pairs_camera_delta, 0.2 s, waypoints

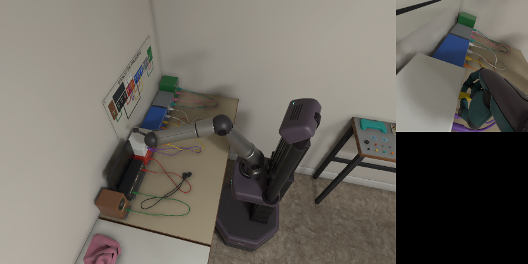R -267 57 1401, -32 52 79, 34 -72 61, 2, tips 11 36 105, 18 60 109, 7 45 63, -10 43 56, -22 42 51. Base. Camera 1220, 0 -63 -78

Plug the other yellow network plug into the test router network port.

position x=-7 y=-2 z=+0 rotation rx=+2.7 ry=+0.4 rz=-0.4 grip=-2 thumb thumb_x=+12 thumb_y=+27 thumb_z=-21 index index_x=+8 index_y=-32 index_z=-28 middle middle_x=+0 middle_y=+0 middle_z=+0 ring ring_x=+0 ring_y=+0 ring_z=+0 little little_x=+0 little_y=+0 little_z=+0 | base forward=+0 left=+0 turn_left=+0.0
